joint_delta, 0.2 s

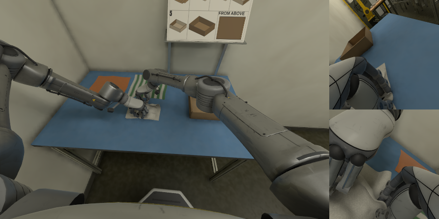R joints 80 2 -80 43 114 -48 -49, 677 198 816, -3 4 -100, -1 100 4, 6, tips 16 36 133, 24 57 134, 7 60 134, -11 55 132. L joints 85 60 -130 102 9 15 53, 566 195 816, 7 -3 -100, -10 99 -4, 15, tips 16 -34 133, 25 -62 135, 7 -67 135, -11 -59 131. Torso joints 720. Base. Head 5 50. Camera 132 8 1415, 64 5 -77, 9 -100 0

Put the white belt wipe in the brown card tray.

R499485509473499492487502t499498501i500500500m500498501r500499500 L499500496495500504500499t499501500i500500500m500504500r500501500 B500500500
